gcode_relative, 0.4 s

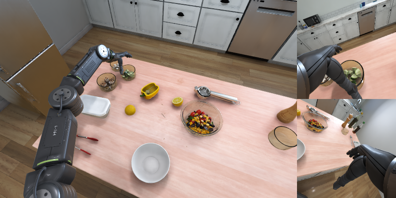R 346 36 1216, 0 0 -100, 100 0 0, 81, tips 13 -10 103, 18 89 104, 3 90 105, -11 90 102, -24 88 86. L 434 780 1037, 33 -24 -91, -64 -77 -3, 81, tips 13 31 89, 18 -110 90, 3 -111 91, -11 -111 88, -26 -104 71. Camera 299 104 1651, 21 54 -81, 92 -39 -3

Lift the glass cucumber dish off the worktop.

T2 G91 G1 X-1.0 Y-1.0 Z-9.8
T2 M100 (thumb) 0.3 -4.9 3.9
T2 M100 (index) -0.1 5.2 3.7
T2 M100 (middle) 0.0 4.7 3.5
T2 M100 (ring) 0.0 5.0 4.1
T2 M100 (little) 1.9 5.4 5.3
